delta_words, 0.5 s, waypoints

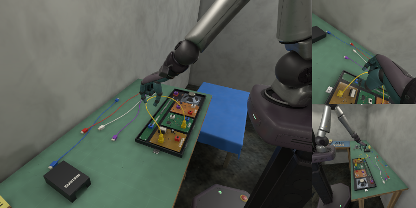R -9 366 599, -2 100 -2, -88 0 48, 16, tips 15 25 124, 15 69 125, 6 44 74, -10 40 66, -21 39 60. Base. Camera 557, 2 53 85, 100 -4 0

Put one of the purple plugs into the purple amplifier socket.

R left 115 down 77 near 2 tipnear 31 ccw 9 tipleft 13 close 1t500500500i500500500m500500500r500500500l499500500 B500500500
